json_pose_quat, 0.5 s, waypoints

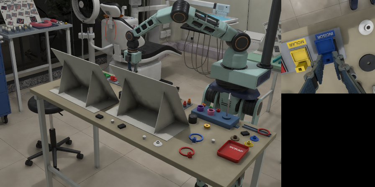R 282 -539 923, -1 0 -100, 1 100 0, 23. Base. Camera 1687 695 1676, -70 -58 -41, -65 76 3
{"arm": {"position": [0.282, -0.539, 0.923], "rotation": [0.004, -0.006, -1.000, 0.002], "gripper": 0.023}, "base": [0.000, 0.000, 0.000]}

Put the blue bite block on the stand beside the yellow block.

{"arm": {"position": [0.296, -0.536, 0.912], "gripper": 0.013}}
